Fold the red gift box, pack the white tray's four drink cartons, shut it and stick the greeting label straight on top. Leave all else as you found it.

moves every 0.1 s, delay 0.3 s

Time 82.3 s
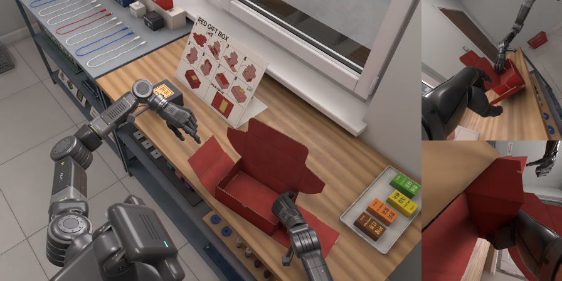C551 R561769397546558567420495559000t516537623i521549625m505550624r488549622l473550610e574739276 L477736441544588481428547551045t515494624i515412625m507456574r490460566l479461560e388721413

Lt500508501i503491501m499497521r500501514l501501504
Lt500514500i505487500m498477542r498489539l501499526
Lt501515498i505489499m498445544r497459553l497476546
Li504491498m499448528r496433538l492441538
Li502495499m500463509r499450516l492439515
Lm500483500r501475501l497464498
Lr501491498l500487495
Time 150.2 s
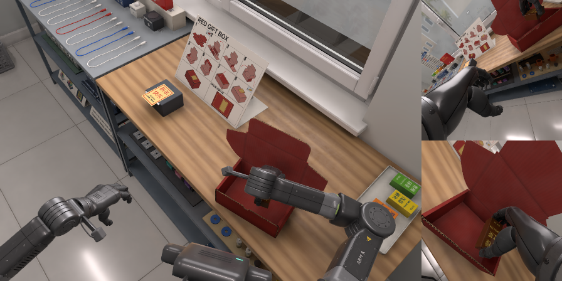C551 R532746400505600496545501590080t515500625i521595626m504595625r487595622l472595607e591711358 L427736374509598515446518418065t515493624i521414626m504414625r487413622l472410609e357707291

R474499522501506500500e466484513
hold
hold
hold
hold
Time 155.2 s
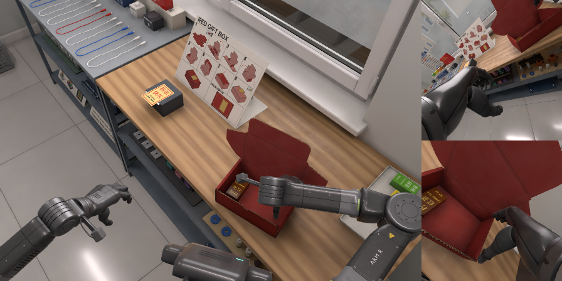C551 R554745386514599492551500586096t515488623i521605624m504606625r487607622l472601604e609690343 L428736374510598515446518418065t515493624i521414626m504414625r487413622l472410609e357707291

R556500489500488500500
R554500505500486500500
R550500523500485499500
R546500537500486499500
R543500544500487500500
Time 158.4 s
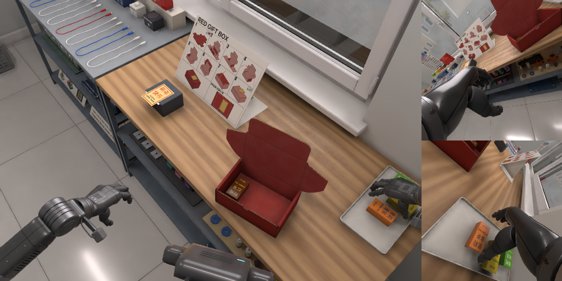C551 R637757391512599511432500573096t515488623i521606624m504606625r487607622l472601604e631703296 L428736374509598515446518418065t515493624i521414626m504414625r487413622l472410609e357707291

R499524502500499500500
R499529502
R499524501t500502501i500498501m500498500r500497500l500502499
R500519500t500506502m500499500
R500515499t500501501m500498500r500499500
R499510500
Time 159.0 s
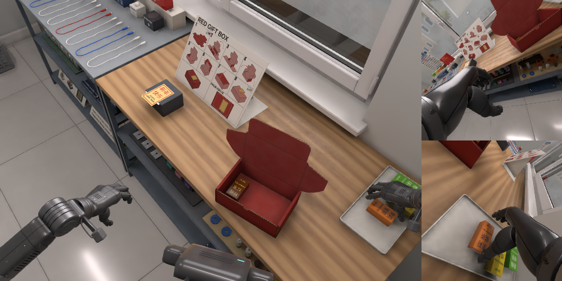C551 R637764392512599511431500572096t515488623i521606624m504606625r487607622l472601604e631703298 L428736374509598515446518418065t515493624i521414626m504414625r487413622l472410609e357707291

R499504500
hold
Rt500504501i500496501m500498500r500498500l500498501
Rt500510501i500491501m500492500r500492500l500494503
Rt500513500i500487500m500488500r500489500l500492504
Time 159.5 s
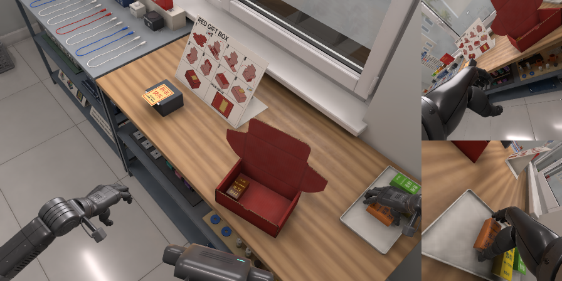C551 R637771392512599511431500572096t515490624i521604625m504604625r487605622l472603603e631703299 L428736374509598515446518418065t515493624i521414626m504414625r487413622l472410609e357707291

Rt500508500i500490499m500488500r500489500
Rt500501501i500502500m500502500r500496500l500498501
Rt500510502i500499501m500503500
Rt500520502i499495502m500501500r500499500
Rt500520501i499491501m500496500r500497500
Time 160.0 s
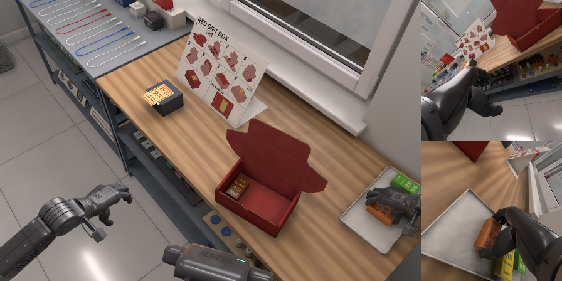C551 R637771392512599511431500572081t515498624i521594625m504594625r488594622l472595607e631703299 L428736374509598515446518418065t515493624i521414626m504414625r487413622l472410609e357707291

R499498500t500518500i500489501m500494500l500498501
R499495500i500488501
R499490500r501495500
R499474500t500518501
R497459501501501500500i500490501
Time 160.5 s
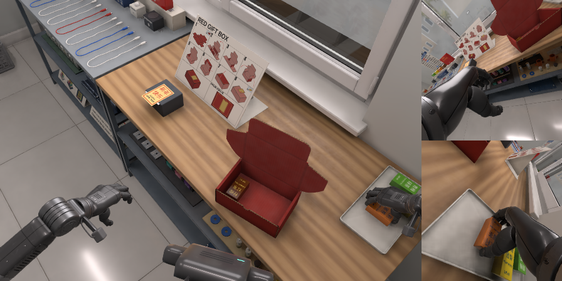C551 R637771392512599511431500572080t516501625i521596626m504596625r487595621l472595607e631703299 L428736374509598515446518418065t515493624i521414626m504414625r487413622l472410609e357707291

R491453506501508500500
R483459510500515499500
R477469514500520500500
R476477515500521500500
R476484515500522500500
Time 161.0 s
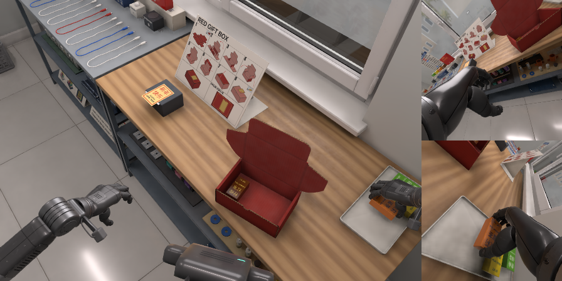C551 R636758392513598512433500574080t516500625i521595626m504595625r488595621l472593608e631702297 L428736374509598515446518418065t515493624i521414626m504414625r487413622l472410609e357707291

R475487515500522500500
R475489514500522500500
R476491514500522500500
R476493513500522500500
R476495510500522500500
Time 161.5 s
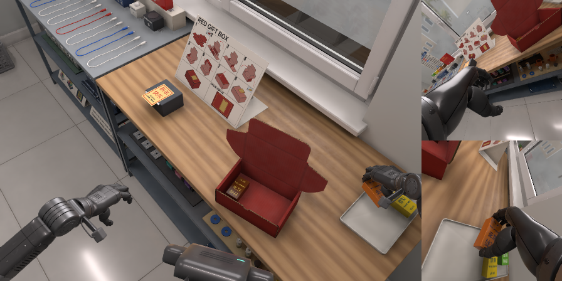C551 R625748399517598506465500594080t516500625i521595626m504595625r488595621l472593608e631702298 L428736374509598515446518418065t515493624i521414626m504414625r487413622l472410609e357707291

R472496497500521500500
R466497482500521500500t499519500r500495501
R461498467500519500500
R458499458501517500500
R457499454500515501500
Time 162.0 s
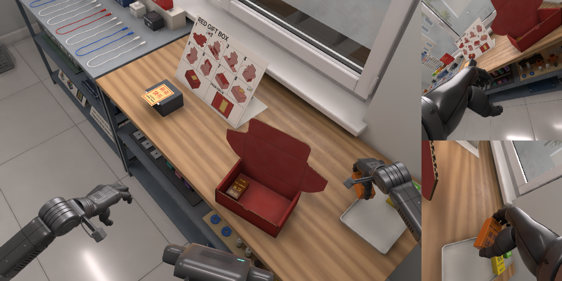C551 R614746403518598500496501600080t516500625i521595626m504595625r488595621l472593608e630701304 L428736374509598515446518418065t515493624i521414626m504414625r487413622l472410609e357707291

R456499453500514501500r500497500
R455499455499514501500
R452500460499514500500
R447499478498515500500e490492551
R443499498498515500500e478486575
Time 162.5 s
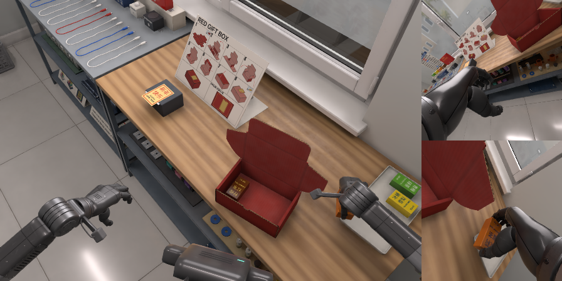C551 R593745382517599497526499597080t516500625i521595626m504595625r487595622l472593608e631701300 L428736374509598515446518418065t515493624i521414626m504414625r487413622l472410609e357707291

R441498517499512500500e466484586
R442499525499509500500e459488581
R445499530499507500500e454490572
R449499532499506500500e454487560
R451499533499505501500e452478550
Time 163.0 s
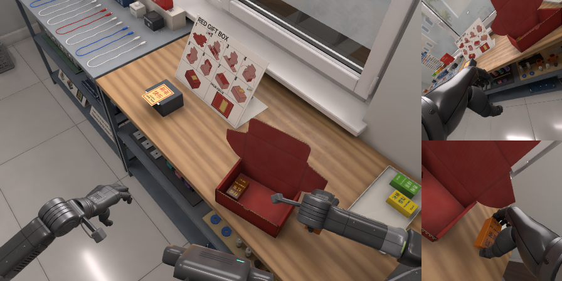C551 R568745377515599493546499589080t515500625i521595626m504595625r487595622l472593608e619697331 L428736374509598515446518418065t515493624i521414626m504414625r487413622l472410609e357707291

R453499533500504500500e449469542
R454499534501504500500e448472536
R455500535501503500500e448484532
R457501536e452495527
R461502535500501501500
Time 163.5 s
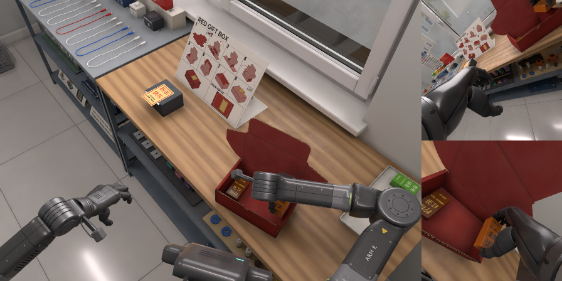C551 R544745393515598490554500584080t515500625i521595626m504595625r487595622l472593608e595686355 L428736374509598515446518418065t515493624i521414626m504414625r487413622l472410609e357707291

R475501524
hold
R500499500501500500500
hold
hold
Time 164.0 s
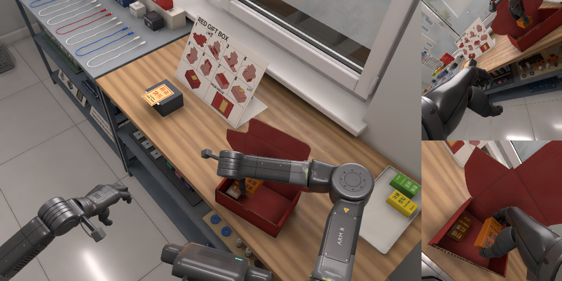C551 R526747407514598489557501582080t515500625i521595626m504595625r487595622l472593608e578686363 L427736374510598515446518418065t515493624i521414626m504414625r487413622l472410609e357707291

R505512500
R508526501t498518501r501496500
R508536500
R505537499
R502534498e497516503
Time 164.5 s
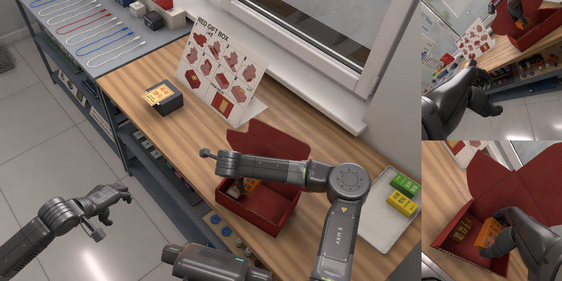C551 R526747407514598490557500582080t515500625i521595626m504595625r487595622l472593608e578686364 L427736374510598515446518418065t515493624i521414626m504414625r487413622l472410609e357707291

R501530499e496513503
R500522500
R499517500t500519501m500496500
R497511502
R496510503t500514501i500493501m500497500
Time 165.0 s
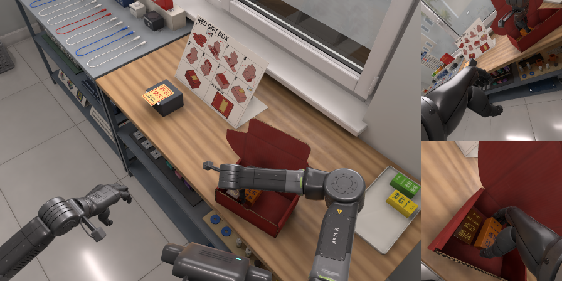C551 R528764408514598490557500582080t514500625i521595626m504595625r488595621l472593608e579695365 L427736374510598515446518418065t515493624i521414626m504414625r487413622l472410609e357707291

R497505502t500505500i500498500m500499500r500499500
Rt500499500i500501500m500501500r500501500
R500499499t500499500i500501500m500501500r500502500l500501499
Rt500498500i500502500m500502500r500502500l500502499
Rt500498500i500502500m500503500r500503500l500503499
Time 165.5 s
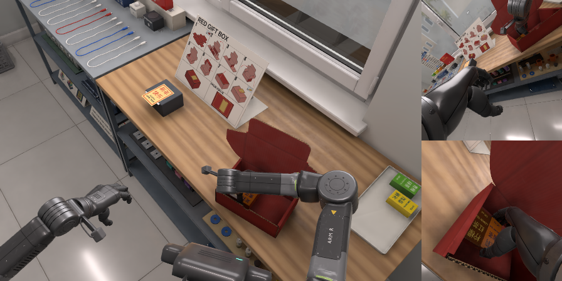C551 R527771409514598490557500582081t515499625i521595626m504596625r488595621l472593608e576699366 L427736374510598515446518418065t515493624i521414626m504414625r487413622l472410609e357707291

Rt500498500i500502500m500503500r500503500l499505498
Rt500498500i500502500m500503500r500504500l499507497
Rt500498500i500502500l500506497
Rt500498500
hold
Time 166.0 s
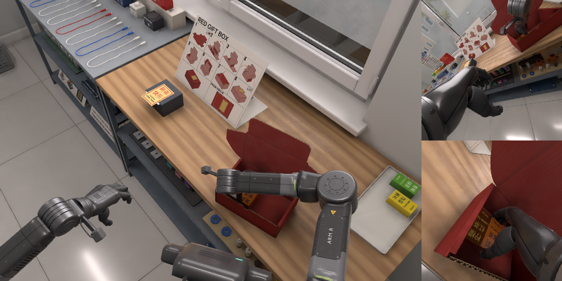C551 R527771409514598490557500582089t515496625i521599625m504599625r488599621l472595607e576699366 L427736374510598515446518418065t515493624i521414626m504414625r487413622l472410609e357707291

R501495499
R501488499t501499500
R501469499
R501451499i500501500m500501500r500501500l499503499e504474496
R506443495e511469492
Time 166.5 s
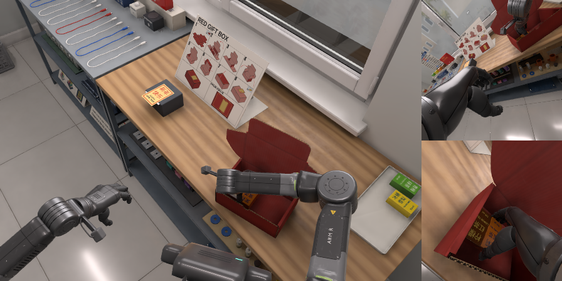C551 R527770409514598490557500582093t515493625i521601625m504601625r487601621l473599605e576698366 L427736374510598515446518418065t515493624i521414626m504414625r487413622l472410609e357707291

R513447489t500498500i500502500m500503500r500503500l499504498e516472489
R527464476500499500500r500502500l500502499e531480482
R538479466500498500500t500497499i500502499m500503500r500503500l500502499
R547492459499498500500
R548495458499498500500t500498499i500503499m500502500r500502500l500501499
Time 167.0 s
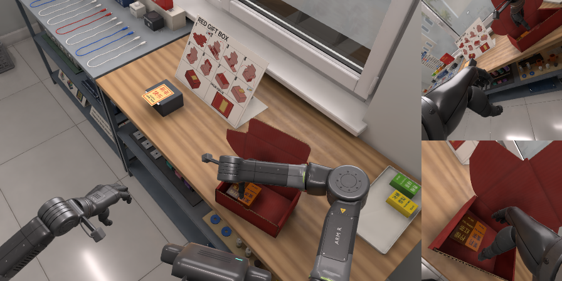C551 R529749406514599490557500582096t515492624i521603625m504603625r487604622l472602603e583686361 L427736374510598515446518418065t515493624i521414626m504414625r487413622l472410609e357706291

R549497459499497500500t500498500i500505499l500501499
R549498460500497500500r500501500
R551499462500496500500
R553499465500495500500
R556500469499494500500
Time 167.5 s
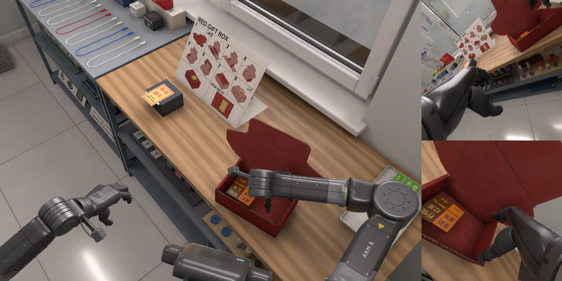C551 R548745390514599491554500584096t515488623i521603625m504606626r487606622l472602604e603686349 L428736374510598515446518418065t515493624i521414626m504414625r487413622l472410609e357706291

R557501475499492499500
R558501488500490499500
R557500503500488500500
R555499520500487500500
R551499533500487500500
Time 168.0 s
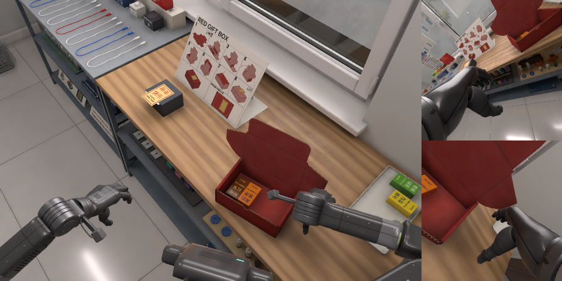C551 R574745375515599492546500589096t515488623i521606624m504606625r487607621l473601604e625694319 L428736374510598515446518418065t515493624i521414626m504414625r487413622l472410609e357706291

R547500541500488499500
R545500544500488499500
R545499545500487499500
R545499544501486500500
R545499540501484500500
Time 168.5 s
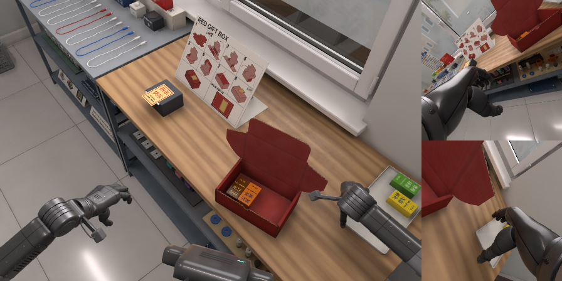C551 R601745386517598495525501597096t515488623i521606624m504606625r487607621l473601604e631701299 L428736374510598515446518418065t515493624i521414626m504414625r487413622l472410609e357706291

R545500534501482500500
R543500523501480500500
R540502511501479500500
R538505502501479500500
R536508498501478499500
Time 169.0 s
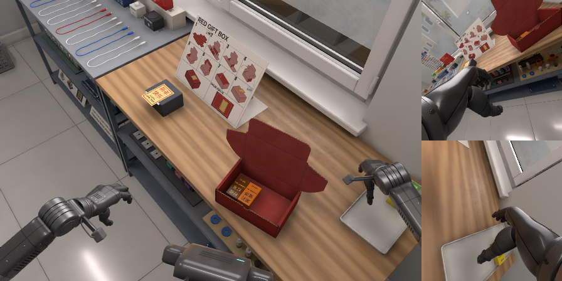C551 R621746404517598498503501600096t515488623i521606624m504606625r487607621l473601604e630700304 L428736374509598515446518418065t515493624i521414626m504414625r487413622l472410609e357706291

R535511495501478499500
R533512492500478499500
R532513489500478500500
R531513488500478500500e497497515
R530514485500478500500e496497517
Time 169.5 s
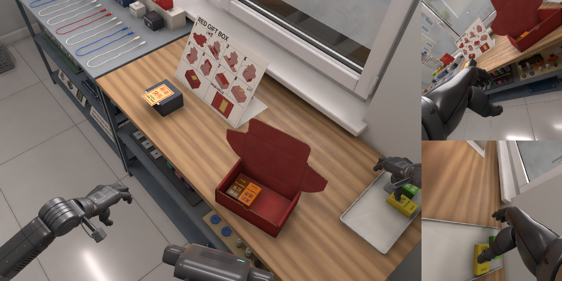C551 R639749406516599505469500595096t515488623i521606624m504606625r487607621l473601604e630700305 L428736374509598515446518418065t515493624i521414626m504414625r487413622l472410609e357706291

R527512485501480499500
R518508489501486499500
hold
hold
R498499499499500500500
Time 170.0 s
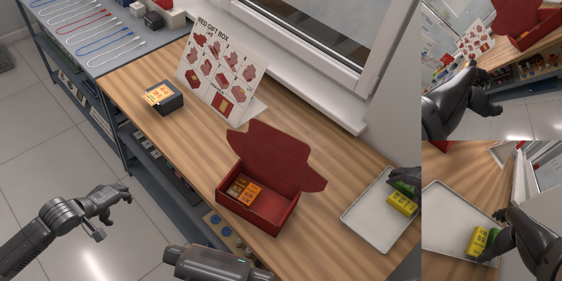C551 R655756400513598511436500577096t515488623i521606624m504606625r487607621l473601604e628700313 L428736374509598515446518418065t515493624i521414626m504414625r487413622l472410609e357707291

hold
R499499500
hold
hold
R499511501
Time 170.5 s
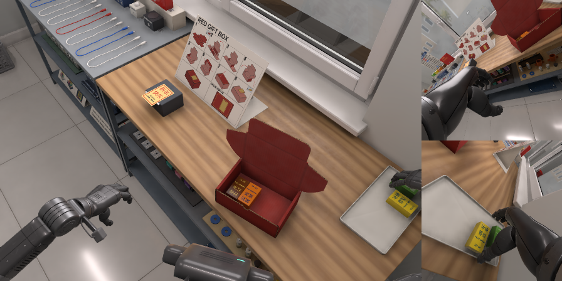C551 R656757399513599511434500575096t515488623i521606624m504606625r487607621l473601604e627700314 L428736374509598515446518418065t515493624i521414626m504414625r487413622l472410609e357707291

R500523502500501500500r500499500
R500528502
R500524502t500502501i500498501m500498500r500498500l499502499
R499519500t500504501i500496501m500499500r500498500
R499515500t500502501i500498501m500499500
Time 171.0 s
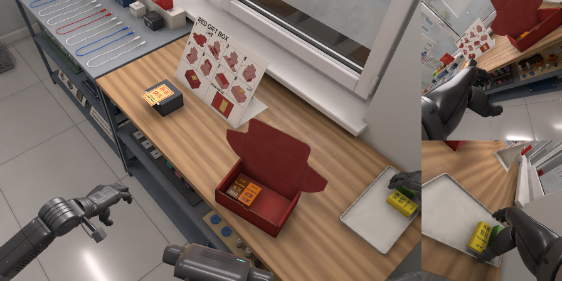C551 R656761400513599511434500575096t515488623i521606624m504606625r487607622l473601604e627701316 L428736374509598515446518418065t515493624i521414626m504414625r487413622l472410609e357707291

R499509499m500499500
hold
hold
Rt500504501i500498501m500498500r500497500l500497501
Rt500510501i500492501m500492500r500492500l500493503
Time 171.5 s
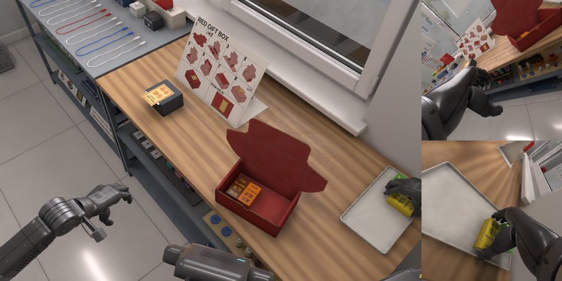C551 R656770400513599511434500576096t515491624i521604625m504604625r487604622l472602604e626704318 L428736374509598515446518418065t515493624i521414626m504414625r487413622l472410609e357707291

Rt500513500i500489500m500488500r500488500l500490504
Rt499511500i500490500m500488500r500488500
Rt499500500i500502500m500501500r500499500l500503499
Rt499510502i500500501m500502500r500499500
Rt500520502i500495501m501500500
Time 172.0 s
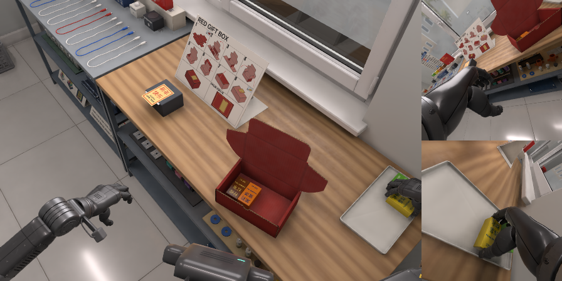C551 R656771400513599511435500576082t516498624i521595626m504595625r487595621l473589609e626705318 L428736374509598515446518418065t515493624i521414626m504414625r487413622l472410609e357707291

Rt500520501i499492501m501496500r500497500
R499498500t500519500i499490501m500493500r500495501
R499495500i499489501l500499500
R499490500i500489501r501495501
R499475500i500490501
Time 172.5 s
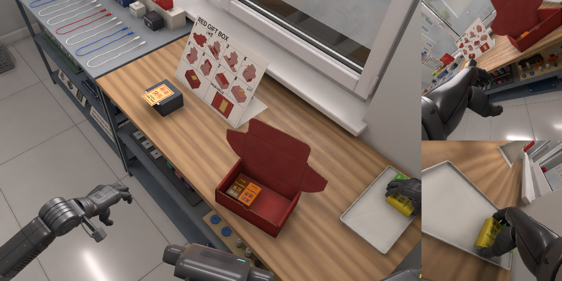C551 R657771400513599511435500576081t516501625i521596626m504597625r487596621l473594607e626705318 L428736374509598515446518418065t515493624i521414626m504414625r487413622l472410609e357707291

R497460500500501500500i500491501r501497500
R488454503500506500500
R479459506500513500500
R471469509500518500500
R468477510500520500500
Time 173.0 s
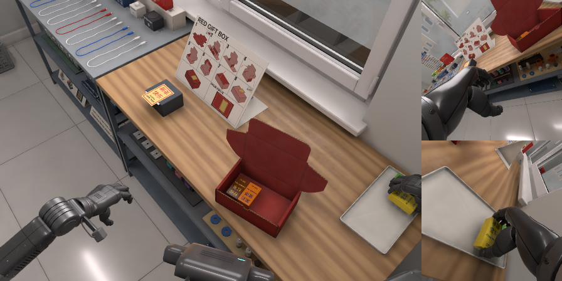C551 R656763400513599511435500576080t516500625i521595626m504595625r487595622l473593607e627702316 L428736374509598515446518418065t515493624i521414626m504414625r487413622l472410609e357707291

R466484510500521500500
R466487510501521500500
R466489509501521500500
R465490508501521500500
R465491506500521500500
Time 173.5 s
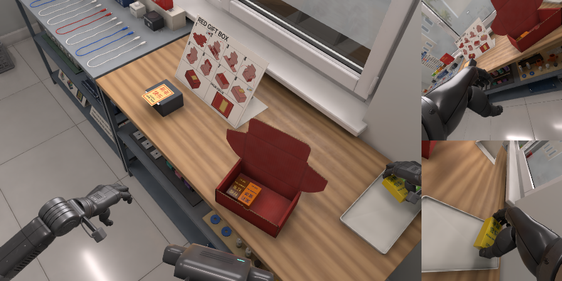C551 R644750404516599507457501590080t516500625i521595626m504595625r487595622l473593607e630700306 L428736374509598515446518418065t515493624i521414626m504414625r487413622l472410609e357707291

R463493503500521500500
R460495494500521501500
R457498484500520501500
R456498473500518500500
R456498465500516500500
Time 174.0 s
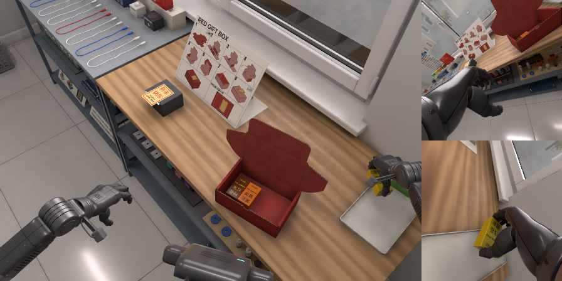C551 R628746407518598502490500600080t516500625i521595626m504595625r487595622l473593607e630700305 L428736374509598515446518418065t515493624i521414626m504414625r487413622l472410609e357707291

R456498459500514500500
R456499457499513501500
R457500457499512501500t498519500i500491501r500496500
R455500459499512501500
R453500462499512500500
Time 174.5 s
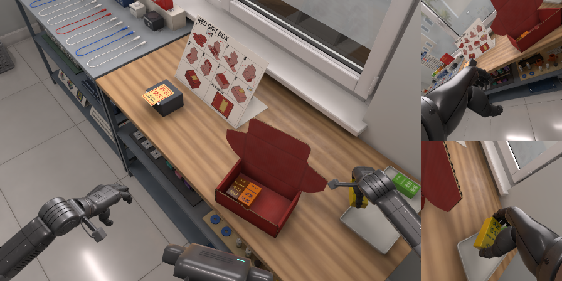C551 R606745392518598497521499598080t516500625i521595626m504595625r487595622l473593607e631702299 L428736374509598515446518418065t515493624i521414626m504414625r487413622l472410609e357707291

R450499469498512500500e495487531 Le499500500
R446499485498512500500e487477554
R444498503499511500500e476467571
R443499517499509500500e466466578
R444499525499508500500e458472576
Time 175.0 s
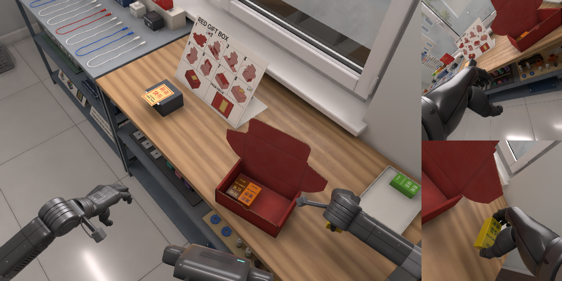C551 R587745375516599494538499593080t515500625i521595626m504595625r487595621l473593607e630700303 L428736374509598515446518418065t515493624i521414626m504414625r487413622l472410609e357707291

R448499529499507500500e455480567
R451498531499505501500e453487557
R454499532500504501500t500519501e454489548
R456501533500504501500
R458502535500503500500
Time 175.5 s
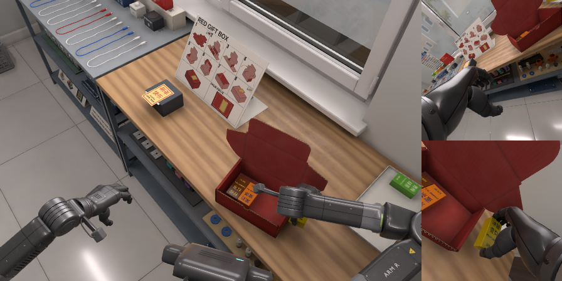C551 R561745381516598491551500586080t515500625i521595626m504595625r487595621l473593607e614687337 L428736374510598515446518418065t515493624i521414626m504414625r487413622l472410609e357707291

R463503535500503500500
R476502524
hold
hold
hold
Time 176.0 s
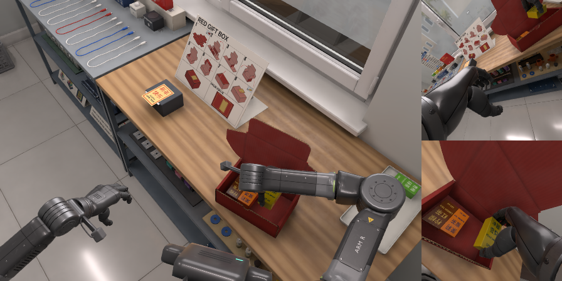C551 R538746399515598489557501582080t515500625i521595626m504595625r487595621l473593607e589685358 L427736374510598515446518418065t515493624i521414626m504414625r487413622l472410609e357707291

hold
hold
hold
R502499499
hold
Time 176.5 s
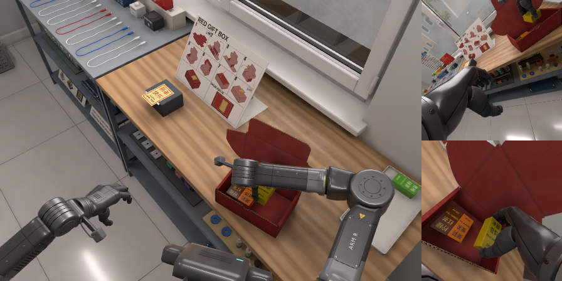C551 R537747400514598490557500582080t515500625i521595626m504595625r487595621l473593607e589685358 L428736374510598515446518418065t515493624i521414626m504414625r487413622l472410609e357707291

hold
hold
hold
R505512501
R508526502e502511501
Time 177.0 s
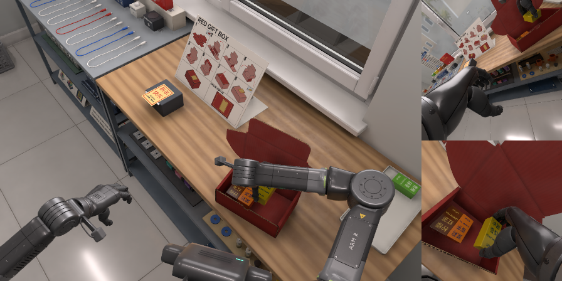C551 R537747400514598490557500582080t515500625i521595626m504595625r487595621l473593607e590685358 L427736374510598515446518418065t515493624i521414626m504414625r487413622l472410609e357707291

R508537502e503517502
R504537501e498515504
R501534499
R500529499
R500523499
R499517500
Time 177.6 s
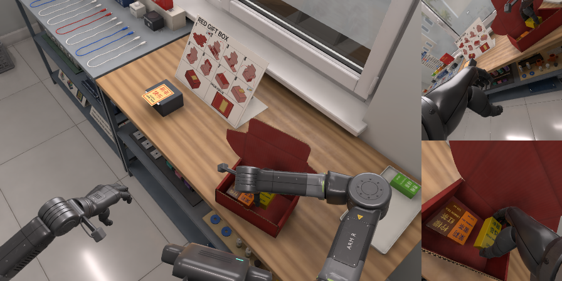C551 R539759401514598489557500582080t515500625i521595626m504595625r487595621l473593607e590690359 L428736374510598515446518418065t515493624i521414626m504414625r487413622l472410609e357707291

R497511502
R495510503t501514501i500493501m500496500l500499501
Rt500505500i500498500m500499500r500499500l500500501
Rt500499500i500501500m500501500r500501500l500501500
Rt500499500i500501500m500502500r500502500
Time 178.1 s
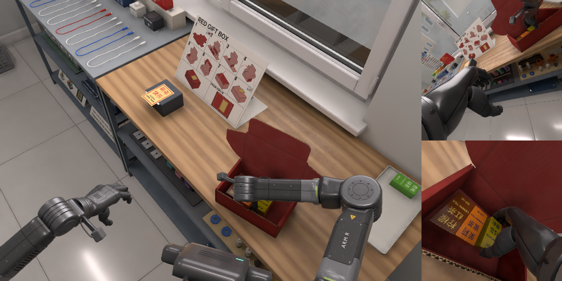C551 R539770401514598490557500582080t515500625i521595626m504595625r487595621l473593607e588696360 L427736374510598515446518418065t515493624i521414626m504414625r487413622l472410609e357707291

Rt500499500i500502500m500502500r500502500l500503499
Rt500498500i500502500m500503500r500503500l500503499
Rt500497500i500503500m500503500r500503500l500503499
Rm500503500r500504500l500503499
Rt500498500l500505498
Rt500498500l500505497
Ri500501500l500503498
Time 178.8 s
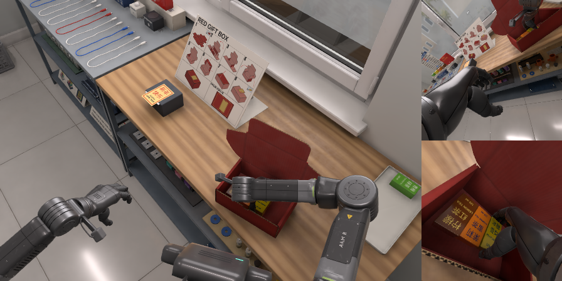C551 R537771402514598490557500582089t515495625i521600626m503600625r487599621l473596606e587697361 L427736374510598515446518418065t515493624i521414626m504414625r487413622l472410609e357707291

R500495499m501500500
R500488499l500498501
R500469500
R502451499t500499500m500501500l500499501e505474494
R504443495499500498500e506468492
